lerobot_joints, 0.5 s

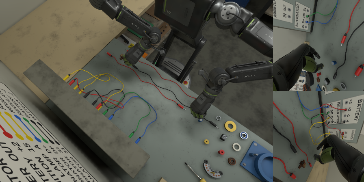R joints 106 8 -119 124 62 -100 92, 386 -96 104, 6 -63 -78, 98 19 -7, 10, tips 15 29 124, 15 64 125, 7 44 74, -10 40 66, -21 39 60. L joints 54 87 -63 131 46 -67 19, 404 392 108, 8 50 -86, -91 39 14, 10, tips 15 -29 125, 16 -64 125, 7 -44 74, -10 -40 66, -22 -39 59. Torso joints 457. Base. Camera 732 302 922, -26 -27 -93, -64 77 -5
{"right_j1.pos": 106.2, "right_j2.pos": 8.3, "right_j3.pos": -119.3, "right_j4.pos": 124.0, "right_j5.pos": 61.8, "right_j6.pos": -99.9, "right_j7.pos": 91.7, "right_grip.pos": 10, "right_thumb_x.pos": 15.2, "right_thumb_y.pos": 29.3, "right_thumb_z.pos": 124.4, "right_index_x.pos": 15.1, "right_index_y.pos": 63.7, "right_index_z.pos": 125.1, "right_middle_x.pos": 6.7, "right_middle_y.pos": 44.1, "right_middle_z.pos": 74.0, "right_ring_x.pos": -9.7, "right_ring_y.pos": 40.1, "right_ring_z.pos": 65.8, "right_little_x.pos": -21.5, "right_little_y.pos": 39.3, "right_little_z.pos": 59.6, "left_j1.pos": 53.9, "left_j2.pos": 86.6, "left_j3.pos": -63.0, "left_j4.pos": 131.2, "left_j5.pos": 45.8, "left_j6.pos": -66.7, "left_j7.pos": 19.0, "left_grip.pos": 11, "left_thumb_x.pos": 14.6, "left_thumb_y.pos": -28.7, "left_thumb_z.pos": 124.7, "left_index_x.pos": 15.5, "left_index_y.pos": -64.2, "left_index_z.pos": 125.1, "left_middle_x.pos": 6.5, "left_middle_y.pos": -43.5, "left_middle_z.pos": 73.9, "left_ring_x.pos": -9.7, "left_ring_y.pos": -40.0, "left_ring_z.pos": 65.7, "left_little_x.pos": -21.7, "left_little_y.pos": -38.8, "left_little_z.pos": 59.3, "t1.pos": 456.6, "forward.pos": 0.0, "left.pos": 0.0, "turn_left.pos": 0.0}

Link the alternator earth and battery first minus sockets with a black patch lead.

{"right_j1.pos": 96.6, "right_j2.pos": -1.0, "right_j3.pos": -117.7, "right_j4.pos": 116.6, "right_j5.pos": 64.1, "right_j6.pos": -111.4, "right_j7.pos": 104.9, "right_grip.pos": 10, "right_thumb_x.pos": 15.2, "right_thumb_y.pos": 29.1, "right_thumb_z.pos": 124.5, "right_index_x.pos": 14.8, "right_index_y.pos": 63.9, "right_index_z.pos": 125.1, "right_middle_x.pos": 6.7, "right_middle_y.pos": 44.0, "right_middle_z.pos": 74.0, "right_ring_x.pos": -9.8, "right_ring_y.pos": 40.1, "right_ring_z.pos": 65.9, "right_little_x.pos": -21.3, "right_little_y.pos": 39.4, "right_little_z.pos": 59.7, "left_j1.pos": 45.3, "left_j2.pos": 94.9, "left_j3.pos": -71.5, "left_j4.pos": 133.4, "left_j5.pos": 17.8, "left_j6.pos": -65.3, "left_j7.pos": 45.9, "left_grip.pos": 10, "left_thumb_x.pos": 14.7, "left_thumb_y.pos": -29.2, "left_thumb_z.pos": 124.2, "left_index_x.pos": 15.5, "left_index_y.pos": -64.1, "left_index_z.pos": 125.0, "left_middle_x.pos": 6.5, "left_middle_y.pos": -43.6, "left_middle_z.pos": 74.1, "left_ring_x.pos": -9.7, "left_ring_y.pos": -40.0, "left_ring_z.pos": 65.8, "left_little_x.pos": -21.4, "left_little_y.pos": -38.8, "left_little_z.pos": 59.2, "t1.pos": 453.8, "forward.pos": 0.2, "left.pos": -0.1, "turn_left.pos": 0.0}
